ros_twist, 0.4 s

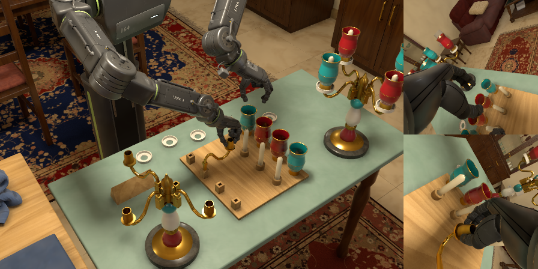R 495 31 111, 24 -4 -97, 15 99 0, 17, tips 13 24 105, 20 53 105, 5 54 105, -8 33 49, -18 33 44. L 579 33 330, 3 2 -100, -70 -71 -4, 37, tips 12 -14 104, 20 -64 105, 5 -64 105, -8 -34 55, -18 -33 50. Base. Camera 1187 -771 1090, -53 52 -67, 70 71 -1

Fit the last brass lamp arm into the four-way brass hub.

right_twist: {linear: {x: -0.004, y: -0.054, z: 0.109}, angular: {x: 0.00, y: -0.01, z: 0.07}}
right_gripper: {position: 0.001}
right_thumb: {thumb_x: 0.000, thumb_y: 0.006, thumb_z: -0.003}
right_index: {index_x: 0.000, index_y: -0.005, index_z: 0.000}
right_middle: {middle_x: 0.000, middle_y: -0.006, middle_z: -0.002}
right_ring: {ring_x: 0.000, ring_y: 0.000, ring_z: 0.000}
right_little: {little_x: 0.000, little_y: 0.000, little_z: 0.000}
left_twist: {linear: {x: -0.001, y: 0.001, z: 0.000}, angular: {x: 0.00, y: 0.00, z: 0.00}}
left_gripper: {position: 0.038}
left_thumb: {thumb_x: 0.000, thumb_y: 0.000, thumb_z: 0.000}
left_index: {index_x: 0.000, index_y: 0.000, index_z: 0.000}
left_middle: {middle_x: 0.000, middle_y: 0.000, middle_z: 0.000}
left_ring: {ring_x: 0.000, ring_y: 0.000, ring_z: 0.000}
left_little: {little_x: 0.000, little_y: 0.000, little_z: 0.000}
cmd_vel: {linear: {x: 0.000, y: 0.000}, angular: {z: 0.000}}
